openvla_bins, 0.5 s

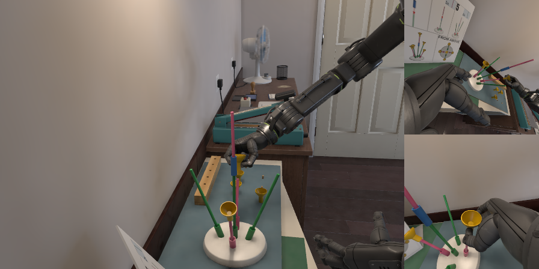R 90 86 860, -29 82 -49, -90 -6 43, 3, tips 15 26 90, 16 48 91, 6 37 54, -9 35 49, -18 34 44. L 234 152 531, 8 -21 97, 87 -46 -17, 81, tips 13 10 103, 18 -89 104, 3 -90 105, -11 -90 102, -24 -88 86. Base. Camera 533, -5 -93 -36

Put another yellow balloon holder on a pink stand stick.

127 136 127 128 127 128 0 128 128 128 128 128 128 128 128 128 128 128 128 128 128 128 128 128 128 128 128 128 255 128 128 128 128 128 128 128 128 128 128 128 128 128 128 128 128 128 128
